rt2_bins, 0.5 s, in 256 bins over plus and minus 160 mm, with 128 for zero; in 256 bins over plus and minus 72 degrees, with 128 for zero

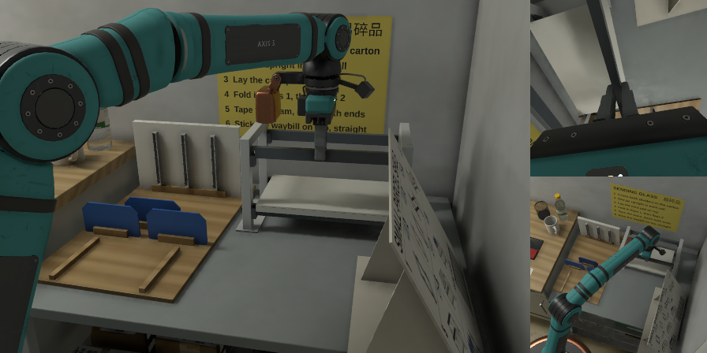R 832 -29 187, 0 -1 -100, -89 -45 0, 11. Base. Camera 33 -552 509, 71 60 -36, 64 -77 -2

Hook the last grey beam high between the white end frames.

0 127 128 122 128 128 128 187 128 128 128
